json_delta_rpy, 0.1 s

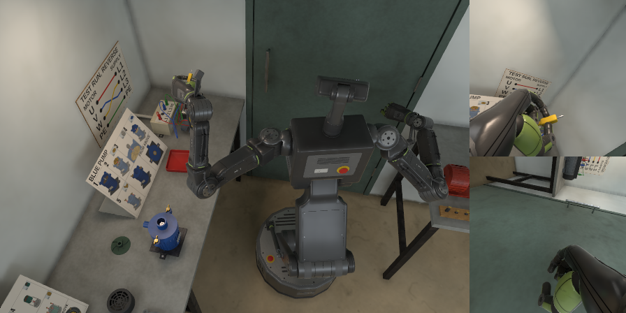R 359 -423 966, 82 -31 -47, 35 94 0, 8, tips 17 31 106, 18 64 108, 7 43 74, -10 41 66, -22 39 59. L 151 501 1409, 89 -29 -36, -32 -95 -3, 1, tips 18 -36 106, 19 -59 108, 6 -45 63, -10 -43 55, -22 -42 50. Base. Camera -823 371 2220, 61 -1 -80, -5 -100 -3

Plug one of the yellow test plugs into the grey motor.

{"left": {"grip": 0.00}}
